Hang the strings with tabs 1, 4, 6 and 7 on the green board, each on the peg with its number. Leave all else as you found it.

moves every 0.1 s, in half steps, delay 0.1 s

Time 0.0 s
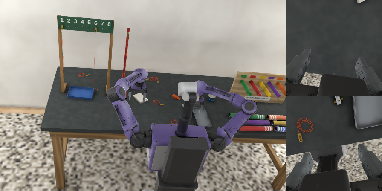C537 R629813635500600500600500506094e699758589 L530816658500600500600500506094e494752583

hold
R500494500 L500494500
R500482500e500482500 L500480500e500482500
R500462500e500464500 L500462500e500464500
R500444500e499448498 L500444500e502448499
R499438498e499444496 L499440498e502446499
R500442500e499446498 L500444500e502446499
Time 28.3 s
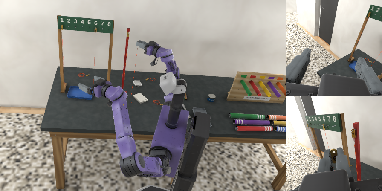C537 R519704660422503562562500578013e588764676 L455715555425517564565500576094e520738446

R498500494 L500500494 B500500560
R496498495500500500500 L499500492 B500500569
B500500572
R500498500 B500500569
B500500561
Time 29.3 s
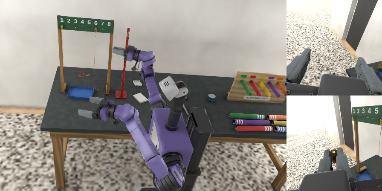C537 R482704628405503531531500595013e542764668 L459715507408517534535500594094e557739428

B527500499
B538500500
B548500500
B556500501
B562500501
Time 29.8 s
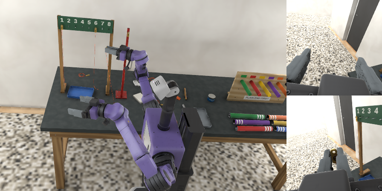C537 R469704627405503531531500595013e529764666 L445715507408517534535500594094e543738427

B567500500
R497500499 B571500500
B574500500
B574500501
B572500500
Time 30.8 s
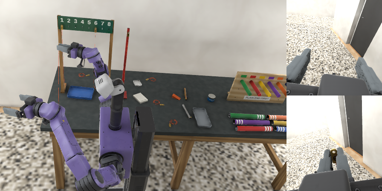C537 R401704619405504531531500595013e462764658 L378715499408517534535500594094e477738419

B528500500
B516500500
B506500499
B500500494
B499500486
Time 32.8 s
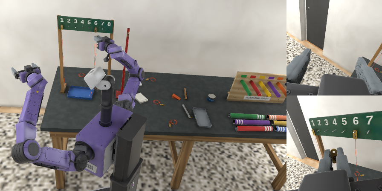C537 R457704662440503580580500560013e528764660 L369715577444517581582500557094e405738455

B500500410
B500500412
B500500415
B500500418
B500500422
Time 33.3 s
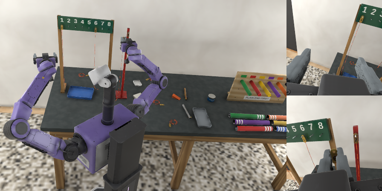C537 R499704668467503594594500533013e566764644 L389715613471517594596500529094e386738486

B500500427
R498500501 B500500433
B500500439
B500500446
L497500499 B500500453
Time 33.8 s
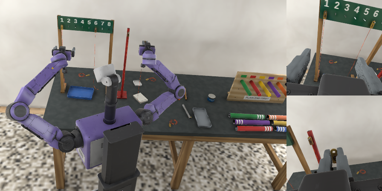C537 R532704662492503600600500508013e591764623 L412715636495517598600500505094e378738514

B500500461
R497498499 B500500469
B500500478
L497500499 B500500486
R496500501500498500500 L497500497500498500500
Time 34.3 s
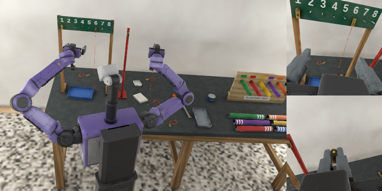C537 R549704656505503600600500495013e602764609 L426715646508517598600500492094e377738529

hold
hold
hold
hold
hold
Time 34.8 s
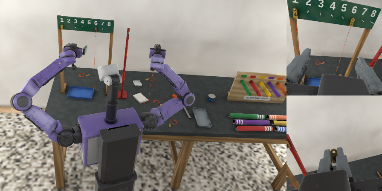C537 R550704656505503600600500495013e603764608 L427715646508517598600500492094e377738530

hold
hold
hold
hold
hold
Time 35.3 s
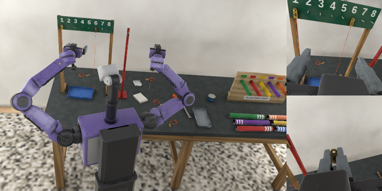C537 R550704656505503600600500495013e603764608 L427715646508517598600500492094e377738530

hold
hold
hold
hold
hold
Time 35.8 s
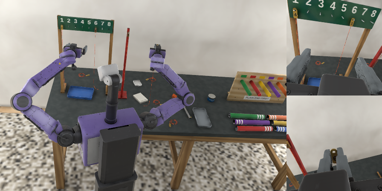C537 R550704656505503600600500495013e603764608 L427715646508517598600500492094e377738530

hold
hold
hold
hold
hold
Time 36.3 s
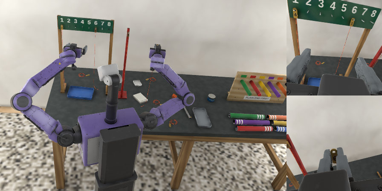C537 R550704656505503600600500495013e603764608 L427715646508517598600500492094e377738530

hold
hold
hold
hold
L485498516502498499460
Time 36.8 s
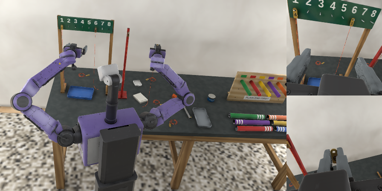C537 R550704656505503600600500495013e603764608 L427715646508517598600500492094e377738530

L469494535504496500460
L444490562508492499460
L429488578511490500477
L418486589513490499500e503508548
L417484591513490499500e505510554
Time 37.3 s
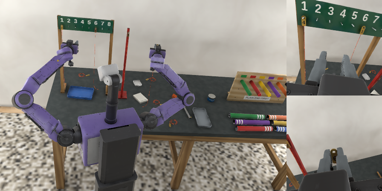C537 R550704656505504600600500495013e603764608 L418713657504513599600500496032e377738534

L415484592513488499500e507510559
L416484589513488499500
L421484585513488501500
R502500499 L428486576511490502500
L444488560509492501500
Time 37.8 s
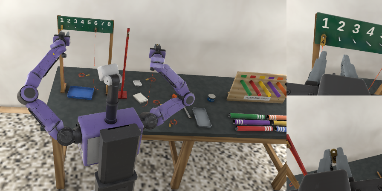C537 R550704656505504600600500495013e603764608 L400710677496504600600500504032e379740547

L458492542506494500500
L478494521506496500500
L490496508
hold
hold
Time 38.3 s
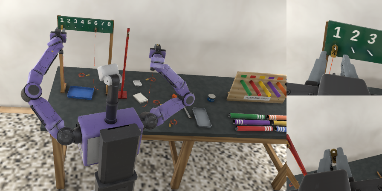C537 R550704656505504600600500495013e603764608 L393709684492500600600500508032e382741553

hold
L499500515
L498500529
L497502542
L497502544
L498502539e520510542
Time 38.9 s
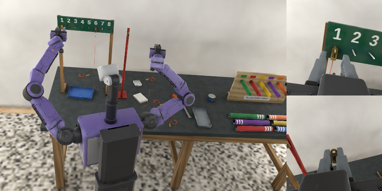C537 R550704656505503600600500495013e603764608 L393708687492500600600500508032e384741557

L498500533
L497500520500500500500
hold
hold
hold
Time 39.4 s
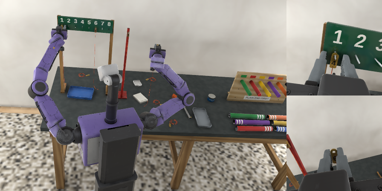C537 R550704656505504600600500495013e603764608 L392709695492500600600500508032e388743564

hold
hold
hold
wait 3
L500500500500500500468
hold
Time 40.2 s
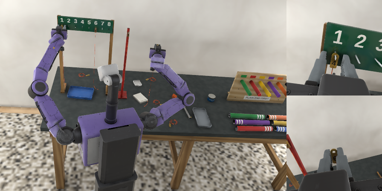C537 R550704656505504600600500495013e603764608 L392709695492500600600500508031e388743563

hold
hold
L500498496
L502498482
L502496467
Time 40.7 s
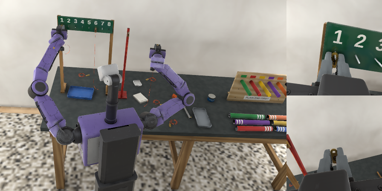C537 R550704656505504600600500495013e603764608 L392709694492500600600500508013e388743563

L504496447
L514498435
L536498425e470490437
L566500432e483486449
L597500457e506480476
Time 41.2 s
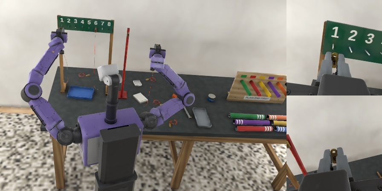C537 R550704656505503600600500495013e603764608 L396708682492499600600500508013e382740553

L618500485e531472503
L629500507e548468525
L619498521e557472536
L591500543e560480550
L558500557e556492558
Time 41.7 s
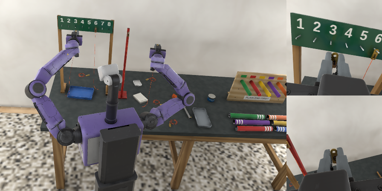C537 R550704656505504600600500495013e603764608 L420708680492500600600500508013e388735553

L527500560e544502554
R496500501 L507500547
R498500501 L499500526
hold
hold
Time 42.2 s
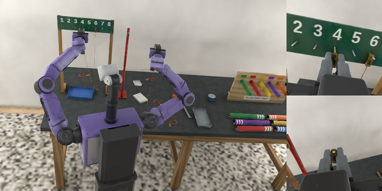C537 R550704656505504600600500495013e603764608 L426708690492500600600500508013e397734563

hold
hold
hold
hold
hold
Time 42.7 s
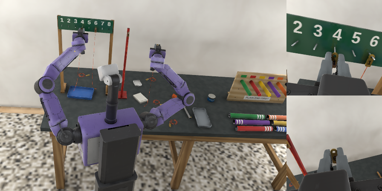C537 R550704656505504600600500495013e603764608 L426708690492500600600500508013e397735563

hold
hold
hold
hold
hold
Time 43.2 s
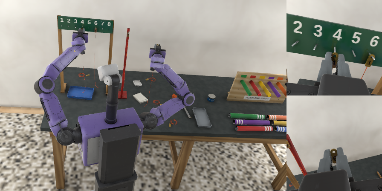C537 R550704656505504600600500495013e603764608 L426708690492500600600500508013e397735563

L499500503
L499502509
L501504513
L499504513
L499500513
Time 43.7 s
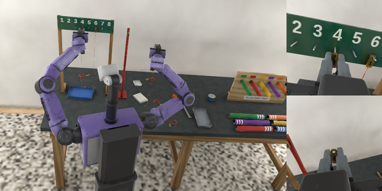C537 R550704656505504600600500495013e603764608 L426709692492500600600500508013e398735564

L498498511
L500498511
L498500511
L501500513
L499500515
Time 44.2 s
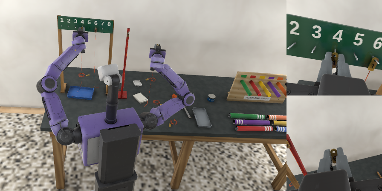C537 R550704656505504600600500495013e603764608 L425708694492500600600500508013e399735566

L499500515
L499502513
L498502511
hold
hold
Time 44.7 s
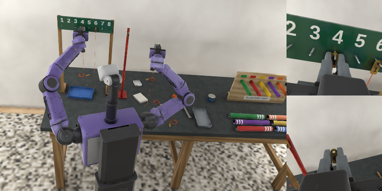C537 R550704656505504600600500495013e603764608 L425709697492500600600500508013e401736568

hold
hold
hold
L500498500500500500519
hold
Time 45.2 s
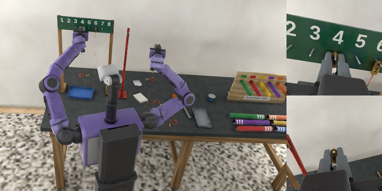C537 R550704656505504600600500495013e603764608 L425709698492500600600500508013e402736569

hold
hold
hold
hold
hold
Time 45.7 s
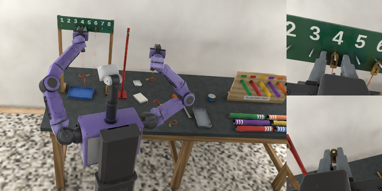C537 R550704656505504600600500495013e603764608 L425709698492500600600500508032e402736569

hold
hold
hold
L501500474
L507498450
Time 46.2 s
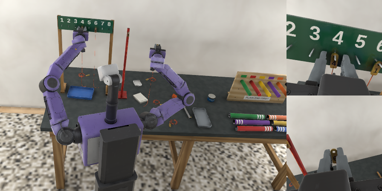C537 R550704656505504600600500495013e603764608 L425709698492500600600500508032e402736569

L529498436e475480456
L557498442e495480470
L589500470e529482498
L607500500e556484519
L600502516e563490532
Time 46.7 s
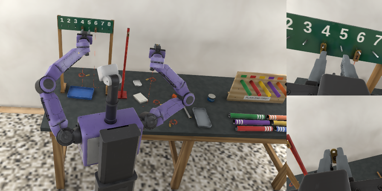C537 R549704656505503600600500495013e603764608 L433708687492499600600500508032e399733562

L574500515
L539500507
hold
hold
hold
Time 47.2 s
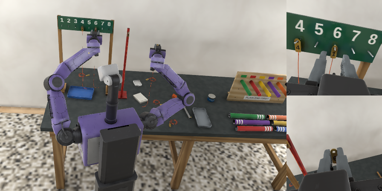C537 R550704656505503600600500495013e603764608 L448708689492500600600500508032e409731566

L503500501
hold
hold
hold
hold
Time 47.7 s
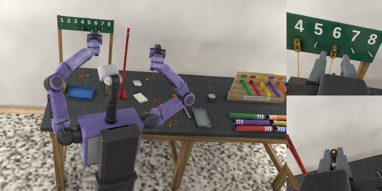C537 R550704656505503600600500495013e603764608 L448708690492500600600500508032e409731567

L499500513
L497500527
L497502537
L495502538
R500500500 L496500536
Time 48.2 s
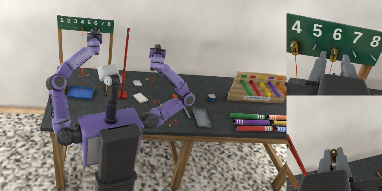C537 R550704656505504600600500495013e603764608 L448709694492500600600500508032e411732569

L496500529
L496500519
L499500509
hold
hold
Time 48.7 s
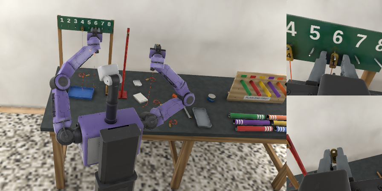C537 R550704656505504600600500495013e603764608 L447709699492500600600500508032e415735573

hold
L500500500500500500468
hold
hold
hold
L501498491
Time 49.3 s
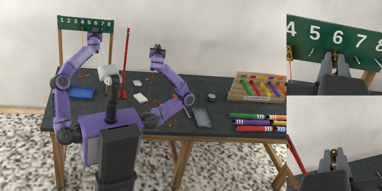C537 R550704656505504600600500495013e603764608 L447709699492500600600500508013e415735573

L501498480
L503496463
L504496447e465482464
L493498432
L474498420
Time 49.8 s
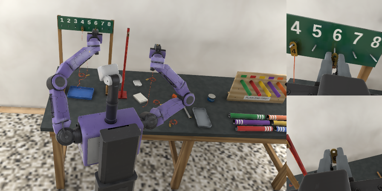C537 R550704656505503600600500495013e603764608 L448708693492500600600500508013e412732569

L440500426
L409500445
L384500469e423518454
L372502484e426528464
L370500489e430532469
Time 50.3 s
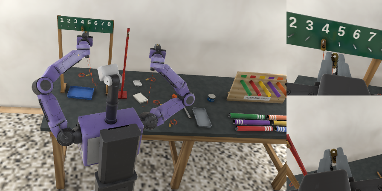C537 R550704656505503600600500495013e603764608 L431708680492500600600500508013e397731556

L370500489e439530468
L372498489e446530469
L372500491e451530473
L385500507e467528491
L408500535500498500500e488522519
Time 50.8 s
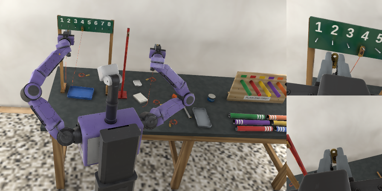C537 R550704656505503600600500495013e603764608 L403708678492500600600500508013e383738550

L441500552
L470500556
L490500542
hold
hold
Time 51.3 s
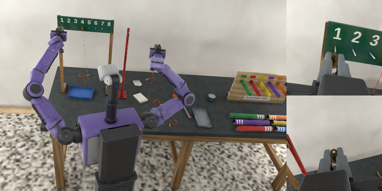C537 R550704656505504600600500495013e603764608 L393708688492500600600500508013e384741556

L499498498
hold
hold
hold
hold
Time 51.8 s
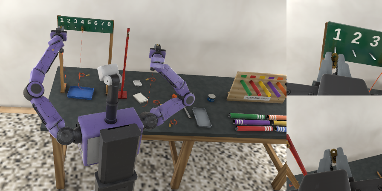C537 R550704656505504600600500495013e603764608 L393708688492500600600500508013e384741557

hold
hold
hold
hold
hold
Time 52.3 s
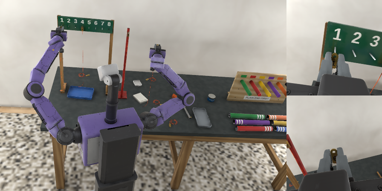C537 R550704656505504600600500495013e603764608 L393708688492500600600500508013e384741557

L501500502
L500500506
L500500511
L499500513
L499500513
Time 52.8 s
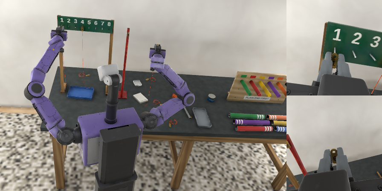C537 R550704656505503600600500495013e603764608 L393708689492500600600500508013e385741558

L498500511
L498500511
L498498511
L499498513
L499500513
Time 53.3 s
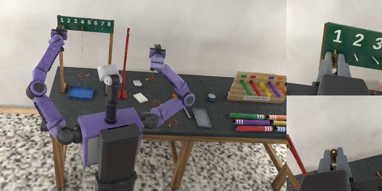C537 R550704656505504600600500495013e603764608 L392708692492500600600500508013e386741560

L499500513
L499502513
L499500513
hold
hold
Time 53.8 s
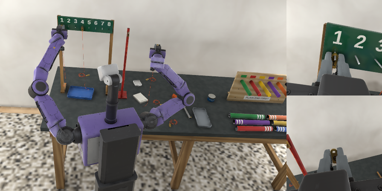C537 R550704656505504600600500495013e603764608 L392708695492500600600500508013e388742563

L500500500
hold
hold
hold
L500500500500500500519
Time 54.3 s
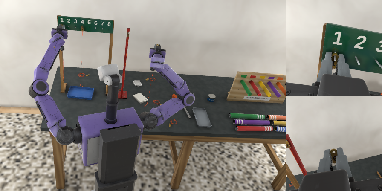C537 R550704656505503600600500495013e603764608 L392708695492500600600500508013e389742564

hold
hold
hold
hold
hold
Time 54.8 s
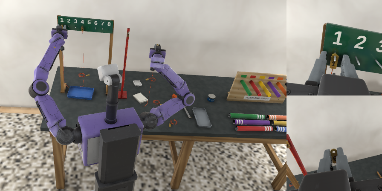C537 R550704656505504600600500495013e603764608 L392708695492500600600500508032e389742564

hold
hold
hold
hold
hold
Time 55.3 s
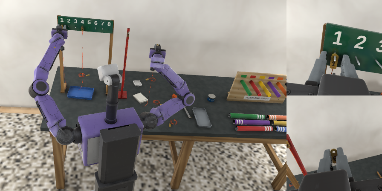C537 R550704656505504600600500495013e603764608 L392708695492500600600500508032e389742564

hold
hold
hold
hold
hold
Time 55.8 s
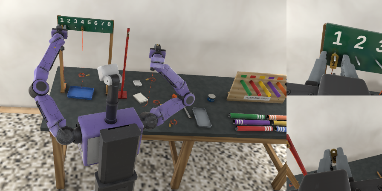C537 R550704656505504600600500495013e603764608 L392708695492500600600500508032e389742564

hold
hold
hold
hold
hold
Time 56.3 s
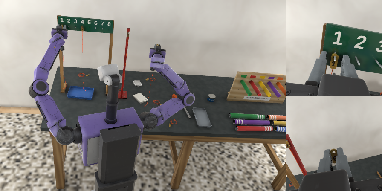C537 R550704656505504600600500495013e603764608 L392708695492500600600500508032e389742564

hold
hold
hold
hold
R496500500 L500500496
R474500504 L502500476
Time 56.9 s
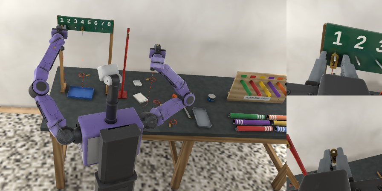C537 R550704656505504600600500495013e603764608 L392708695492500600600500508032e389742564

R443502509500498500500 L503498452
R407502514502496499500 L502498426498500501500e459492432
R378502516 L500500410496500500500e454496423
R362504520502494499500 L497502401491500499500
R358506522 L493504396487500499500
